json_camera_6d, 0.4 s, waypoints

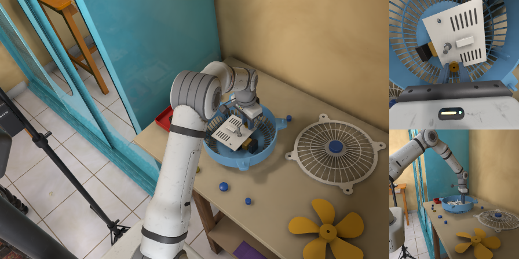R 190 -22 1306, 16 60 78, -57 -59 57, 22. Camera 1095, -16 -61 -78
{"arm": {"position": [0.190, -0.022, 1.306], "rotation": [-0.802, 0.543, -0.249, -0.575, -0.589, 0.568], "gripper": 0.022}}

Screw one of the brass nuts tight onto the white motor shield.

{"arm": {"position": [0.189, -0.021, 1.306], "rotation": [-0.970, -0.061, 0.237, 0.190, -0.799, 0.571], "gripper": 0.000}}
